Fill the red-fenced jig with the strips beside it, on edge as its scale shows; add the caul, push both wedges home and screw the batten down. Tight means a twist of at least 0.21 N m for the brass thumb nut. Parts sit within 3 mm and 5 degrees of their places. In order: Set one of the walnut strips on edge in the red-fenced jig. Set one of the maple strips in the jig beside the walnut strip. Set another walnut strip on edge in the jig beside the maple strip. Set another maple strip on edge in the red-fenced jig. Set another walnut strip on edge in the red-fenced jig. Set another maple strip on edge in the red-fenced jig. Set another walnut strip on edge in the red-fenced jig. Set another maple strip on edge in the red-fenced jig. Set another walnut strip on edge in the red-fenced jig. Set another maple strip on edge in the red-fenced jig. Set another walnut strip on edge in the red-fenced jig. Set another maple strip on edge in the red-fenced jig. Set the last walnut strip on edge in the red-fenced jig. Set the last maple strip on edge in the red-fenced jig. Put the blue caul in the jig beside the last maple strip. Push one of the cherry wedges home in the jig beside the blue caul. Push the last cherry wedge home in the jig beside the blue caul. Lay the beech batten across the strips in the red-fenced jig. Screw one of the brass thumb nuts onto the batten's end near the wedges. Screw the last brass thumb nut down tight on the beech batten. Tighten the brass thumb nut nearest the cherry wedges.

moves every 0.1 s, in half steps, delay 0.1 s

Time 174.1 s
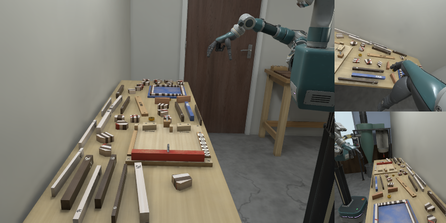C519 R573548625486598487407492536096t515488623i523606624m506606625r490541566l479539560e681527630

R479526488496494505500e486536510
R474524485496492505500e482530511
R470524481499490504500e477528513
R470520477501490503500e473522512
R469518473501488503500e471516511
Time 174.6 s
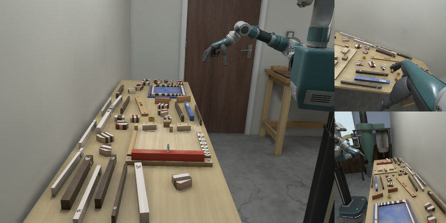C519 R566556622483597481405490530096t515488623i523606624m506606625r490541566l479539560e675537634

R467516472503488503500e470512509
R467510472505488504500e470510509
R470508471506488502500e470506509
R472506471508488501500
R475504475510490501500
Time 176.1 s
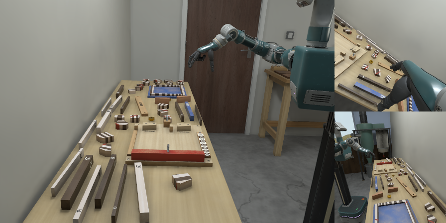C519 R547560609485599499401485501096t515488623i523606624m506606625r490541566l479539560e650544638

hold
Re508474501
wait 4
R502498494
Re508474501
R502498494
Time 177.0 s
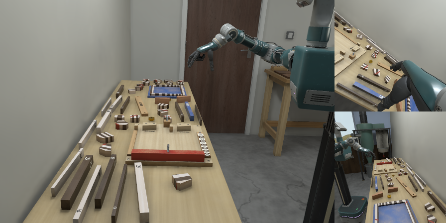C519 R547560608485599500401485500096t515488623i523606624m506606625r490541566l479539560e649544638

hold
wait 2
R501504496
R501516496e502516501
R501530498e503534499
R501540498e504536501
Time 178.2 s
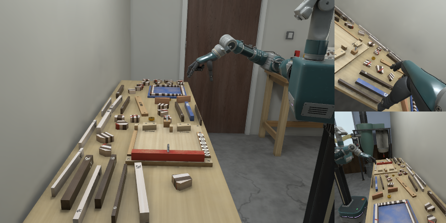C519 R547576608485599500401485500096t515488623i523606624m506606625r490541566l479539560e650560638

R501542498e500546500
R501544496e502546501
R501544496e502544501
R501542496e502544501
R503540499e502544501
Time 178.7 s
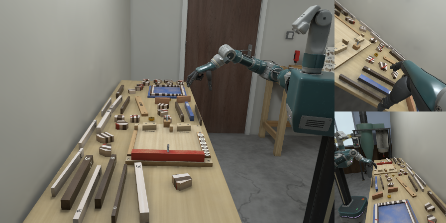C519 R547588608485599501401485500096t515488623i523606624m506606625r490541566l479539560e650572638

R503536499e500544500
R501526498e498538499
hold
R501502496
hold
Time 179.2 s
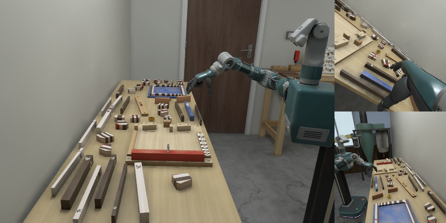C519 R547595608485599500401485500096t515488623i523606624m506606625r490541566l479539560e649580638

hold
hold
R502518501500500506500t500504501i500493501m500496500
R502540501499500515500t500509501i500488501m500491500
R504558499499500515500t500511501i501486501m500488500
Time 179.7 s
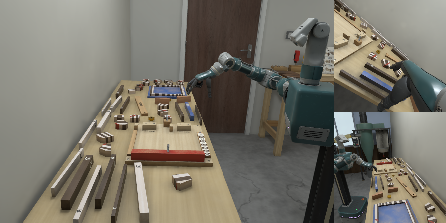C519 R547598609482598500402482500096t515490624i523601625m506604625r490541566l479539560e654579638

R505564497501500511500t500513500i501488500m500488500
R501554498t500512500i500489500m500488500
R501538498t500512500i500489500m500488500
R501520498t500513500i500489500m500488500
R501508496t500512500i500488500m500488500
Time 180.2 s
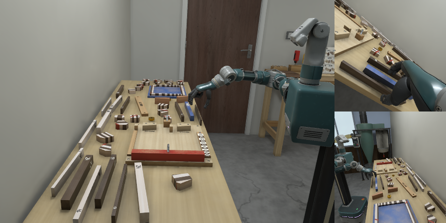C519 R547611609476597501403476500062t515508624i524583626m506586625r490541566l479539560e659580637

Rt500510500i500488500m500488500
Rt500509500i500494500m500488500
R503500499t500509500i500494500m500495500
Rt500503500m500495500
Rt500503500
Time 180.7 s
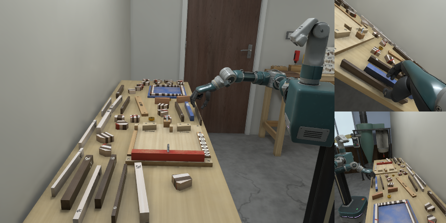C519 R547612609475597501403475500028t515525624i524567626m506569625r490541566l479539560e659580637

Ri500498499l500500499
R501504498t500508499i499495499m500496499r500500498l500500498
R503518499499502502500t500503500i500495500m500496500r500499500l500500499
R504528499t500504500m500495500l500500501
R503530499t500503500i500496500m500496500r500500501l500500501
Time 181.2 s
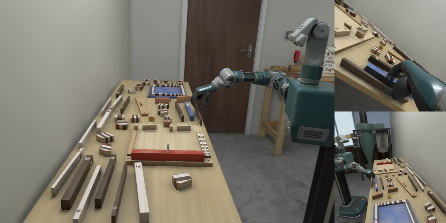C519 R547615609475597500403475501017t515530624i524561625m506563625r490540566l479539559e660580637

R501524498t500504500i500495500m500495500
R501514498t500504500i500495500m500495500
Rt500504500i500495500m500495500
Rt500504500i500495500m500495500
R501500496t500499500i500499500m500495500
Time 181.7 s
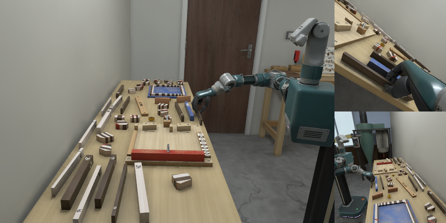C519 R547619609475597500403475501006t515534624i524556626m506556625r490540566l479539560e660580637

Rt500504499i499498499m500499499
R501500498t501510497i499496498m500498498r500500498l500500498
R501494498t501516495i499494498m500496497r500500497l501500497
R501480498501500498500i499493497m500494497r500500497
R501460498499500496500t501514495i498492497m499493497r500500497l501501497
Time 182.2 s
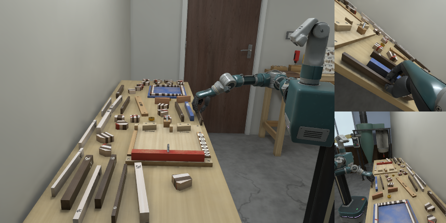C519 R547619609475597500403475501003t515536624i524554626m506555625r490540564l479539557e660580637

R499440496500500494500r500500497
R496420492501498492500t502514495r500500497l500500498
R492414480500490494500r500500497l500500498
R481426456500476500500
R478448442501470504500r500501497l500501498
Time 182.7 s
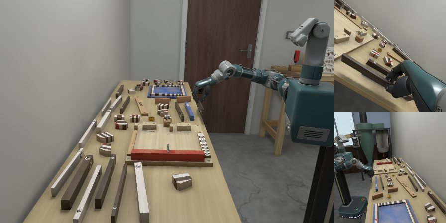C519 R547602608480598499402480498003t515536624i524554625m505554625r491540560l479540554e654580638

R480474447500474506500
R488490462498482506500
R496498480499490504500r499501499l500501499
Re508494503
hold
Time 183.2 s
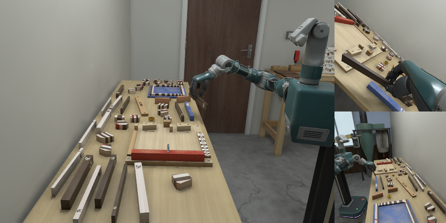C519 R542595596477597495405476479003t515536624i524554625m505554625r490541557l479541552e645582638

Rr500501499
hold
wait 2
R501498498
R500498500
hold
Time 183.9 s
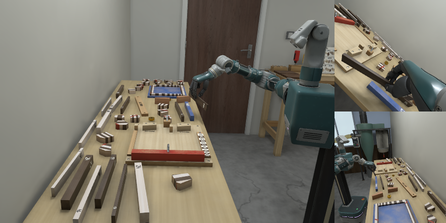C519 R542595597477597495405476479003t515536624i524554625m505554625r490542556l478542551e646581638

hold
hold
B501499504
B503496514
B506493526
B509490538
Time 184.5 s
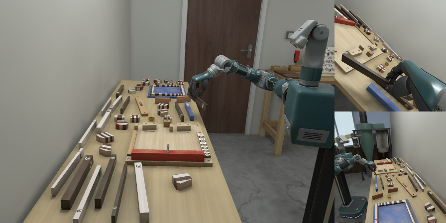C519 R538595594477597494406476475003t515536624i524554625m505554625r490542556l478542551e640581639

B511488547
B513486556
B515484563
B517483570
B518482574
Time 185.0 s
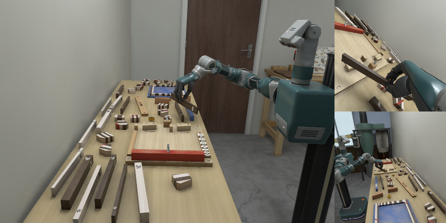C519 R519595579478597489413476458003t515536624i524554625m505554625r490542556l478542551e615581642

B518481577
R503498497 B518481578
B518482577
B518482574
B517483569
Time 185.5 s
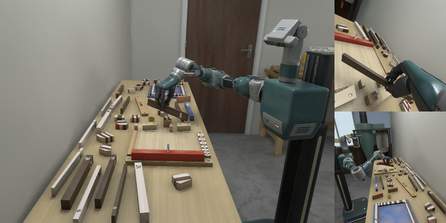C519 R495595546483597483431476432003t515536624i524554625m505554625r490542556l478542551e562581635

B515484563
B513486556
B510488547
B508491537
B506494526
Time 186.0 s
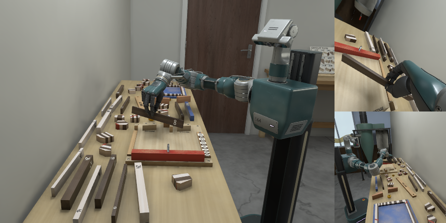C519 R486595524486597480445476420003t515536624i524554625m505554625r490542556l478542551e537581625

B503496515
hold
hold
hold
hold
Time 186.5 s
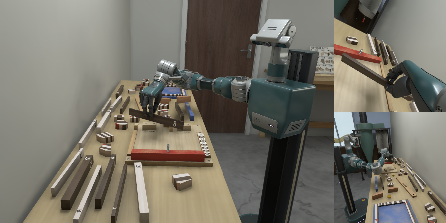C519 R485595519487597480448476418003t515536624i524554625m505554625r490542556l478542551e530581622

hold
R511498480497490503500
R520498458492478504500
R528500436488466504500
R533502420485458508500
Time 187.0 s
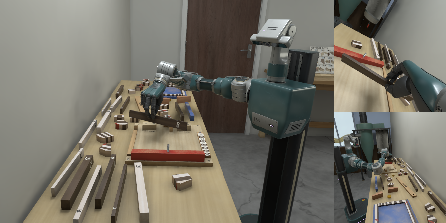C519 R489595511489596473461471413003t515536624i524554625m505554625r490542556l478542551e527583618

R536504413483454507500
R535512415482456504500
R530536430485464501500
R523558451489474501500
R513558475494486500500e500524494
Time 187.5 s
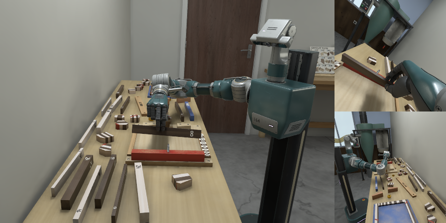C519 R496601491497591459494458409003t515536624i524554625m505554625r490542556l478542551e521590608

R507544492496494501500e505512504
R504524499e505510504
R504512499
hold
hold
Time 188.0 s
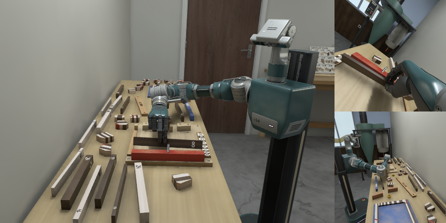C519 R497610489499590456498456410003t515536624i524554625m505554625r490542556l478542551e521595607

hold
hold
hold
R502498501
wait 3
Re499490502
Re498472506
Re498464506
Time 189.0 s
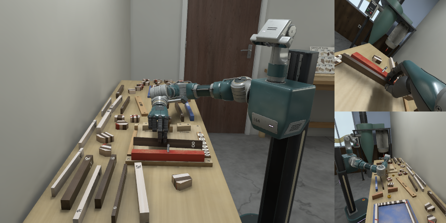C519 R497610489499590456498456410003t515536624i524554625m505554625r490542556l478542551e521594608

Re499462508
Re499460508
R504498499502500501500e499464504
Re498464499
Re498464499
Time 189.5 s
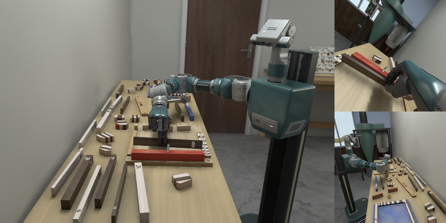C519 R497610489499590456498456410003t515536624i524554625m505554625r490542556l478542551e520581609

R503500499
hold
hold
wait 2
R501512484501498496500
R500524470500496494500
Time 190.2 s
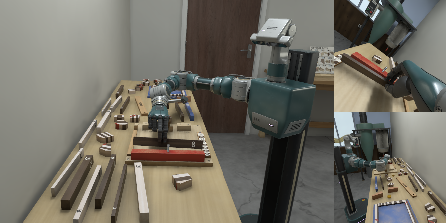C519 R497610489499590456498456410003t515536624i524554625m505554625r490542556l478542551e520579608

R499526472499498496500
R501520485
hold
R504502499
hold
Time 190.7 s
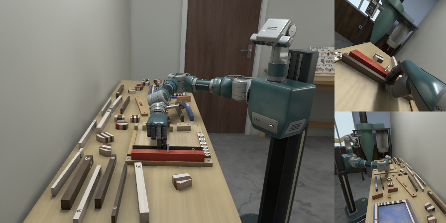C519 R497615485502590456498456410003t515536624i524554625m505554625r490542556l478542551e518581605

hold
Rt501510497i499494498m500495497
R504498501t500504499i500498499m500498499
Rt500499500i500501500m500501500
R502498501t500499500i500502500m500501500
R501494503494500500500t500499500i500502500m500502500
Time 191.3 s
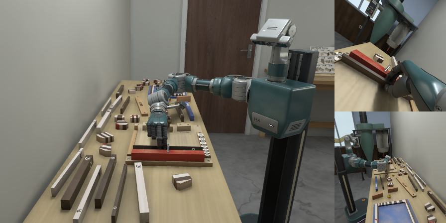C519 R497615485502590456498456410006t515534624i524555626m506555625r490542556l478542551e518581605

R503492503489500501500t500498500i500502500m500503500
R503490497487500500500t500495500i500507500m500507500r500499501l500499501
R503492486487500500500t500489500i500513500m500512500r500497503l500499504
R503500473t500485500i500516500m500516500r500499506l500499503
R503506467i500514500m500513500r500499505l501498503
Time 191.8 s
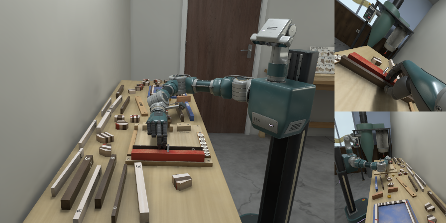C519 R497613483502585448498448415024t515526625i524566625m506566625r490540559l478540554e518585605

R502504469l501498503
R502500475m501503500r500500502l501499503
R503498480r500500502
R503498484r500500502l500500502
Rr500500502
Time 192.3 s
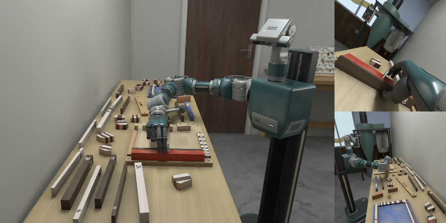C519 R497614477502585448498448415044t514517624i524577625m506576625r490540564l479539558e516585600

hold
Rt501502500
hold
Rt501501500i500497500m500497500
R503494505499500502500t500501500i500491500m500492500
R502484511t500503500i500499500m500499500e506488515
R501462511513500500500t500509499i499498499m500498499r500500499l500501500e499460504
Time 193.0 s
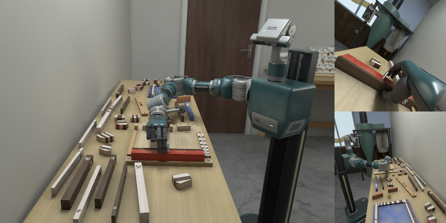C519 R497614476502585448498448415042t515516625i524573626m507573625r490540566l479539559e515584600

R495444515525504500500t501513498i499497499m500497499r500500497l501501498
R481442542530514500500t500501500i500497500m500498500r500500501l500500501
R466450575528522499500t500502501i500497501m500496501
R455470601517528499500t499501501i500497501m500496501
R451488612508532501500t500504500i500496500
